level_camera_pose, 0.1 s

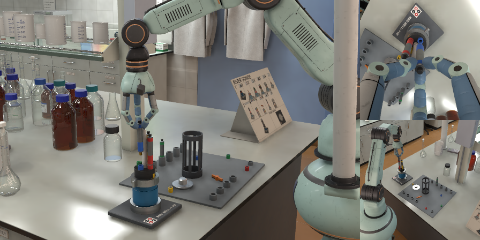R -112 362 1246, 2 100 0, -94 2 34, 9, tips 0 -13 145, 11 6 146, -10 6 146. Base. Camera 1446, 0 27 96, 100 -1 0
R472590561502600500406502534009t500500500i500500500m500500500 B500500500

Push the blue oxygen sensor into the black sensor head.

R472595561502600500406502534008t500518490i475486482m524486482
